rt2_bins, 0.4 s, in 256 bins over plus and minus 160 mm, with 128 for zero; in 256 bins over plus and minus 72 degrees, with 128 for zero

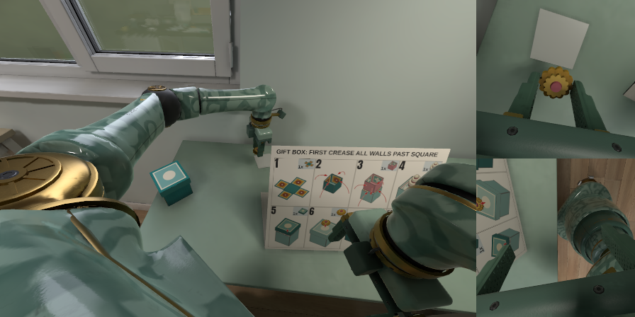R 320 -46 996, 0 0 -100, -67 -74 0, 110. L 567 330 881, 1 0 -100, -57 -82 -1, 40. Base. Head 41 46. Camera 135 54 1352, 52 46 -72, 66 -75 0

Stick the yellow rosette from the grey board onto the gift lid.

0 128 128 128 128 128 128 1 69 156 145 128 128 138 176 128 128 128 128 128
